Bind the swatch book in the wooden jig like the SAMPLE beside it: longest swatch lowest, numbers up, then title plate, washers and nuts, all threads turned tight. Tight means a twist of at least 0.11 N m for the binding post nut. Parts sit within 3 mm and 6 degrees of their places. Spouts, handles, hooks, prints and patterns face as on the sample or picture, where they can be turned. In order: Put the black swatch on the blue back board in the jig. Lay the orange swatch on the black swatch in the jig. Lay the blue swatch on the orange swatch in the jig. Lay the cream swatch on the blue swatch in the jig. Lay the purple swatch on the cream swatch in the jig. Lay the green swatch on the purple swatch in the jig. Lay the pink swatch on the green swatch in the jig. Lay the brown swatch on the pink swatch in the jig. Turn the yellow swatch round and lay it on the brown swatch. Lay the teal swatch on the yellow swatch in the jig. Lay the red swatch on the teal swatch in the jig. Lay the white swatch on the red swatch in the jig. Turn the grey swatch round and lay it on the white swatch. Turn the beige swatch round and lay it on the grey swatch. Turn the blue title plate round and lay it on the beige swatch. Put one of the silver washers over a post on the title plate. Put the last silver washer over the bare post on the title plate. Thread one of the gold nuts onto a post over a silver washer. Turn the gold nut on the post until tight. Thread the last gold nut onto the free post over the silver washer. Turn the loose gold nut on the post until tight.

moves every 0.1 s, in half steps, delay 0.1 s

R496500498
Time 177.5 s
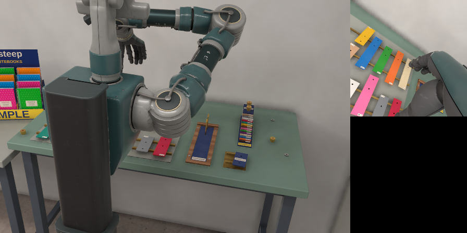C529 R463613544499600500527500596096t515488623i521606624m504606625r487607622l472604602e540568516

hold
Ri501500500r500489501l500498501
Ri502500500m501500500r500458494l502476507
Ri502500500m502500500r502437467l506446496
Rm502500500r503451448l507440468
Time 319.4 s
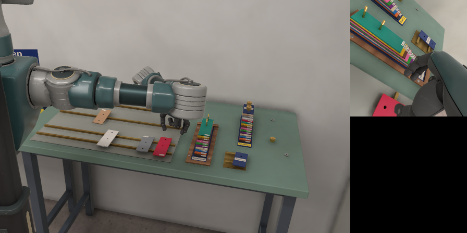C529 R502677545501600500598499479052t515513624i524580625m506580625r490540566l479539560e513610478

R464516478
R481508488499500502500
hold
hold
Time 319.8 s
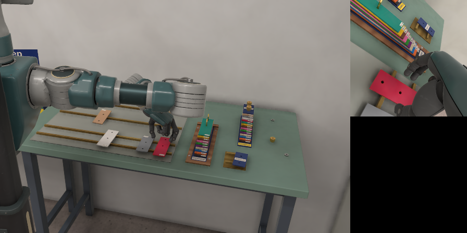C529 R495680541500600500598500480052t515513624i524580625m506580625r490540566l479539560e513610479

hold
hold
R500510500
R503520499501502498500
R503524499
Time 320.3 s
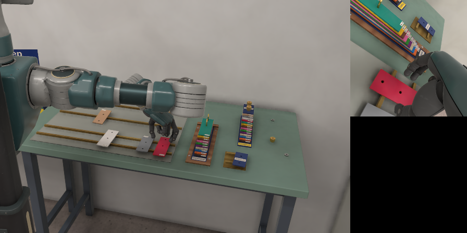C529 R496682541500600500598500479052t515513624i524580625m506580625r490540566l479539560e513609479

R503526499499500497500
R500524500
R498518499
R498510499
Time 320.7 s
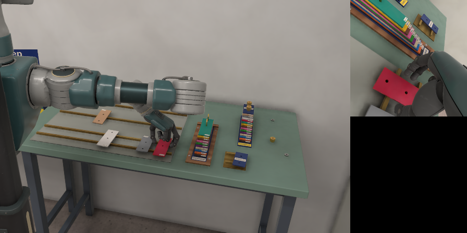C529 R497687541501600499598498479052t515513624i524580625m506580625r490540566l479539560e513609482

hold
hold
Rt500503500i500497500m500497500
Rt500505500i500495500m500495500
R499498497t500505500i500495500m500495500
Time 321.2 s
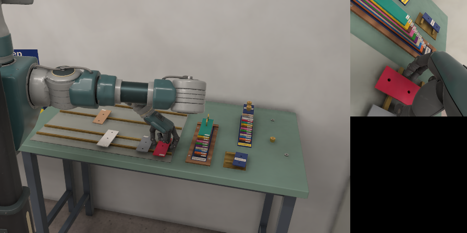C529 R497687541501600499598499479049t515514624i524579625m506579625r490540566l479539560e513609482

Rt500504500i500495500m500495500
Rt500504500i500495500m500495500
Rt500501500i500499500m500499500
Rr500500499l500500499
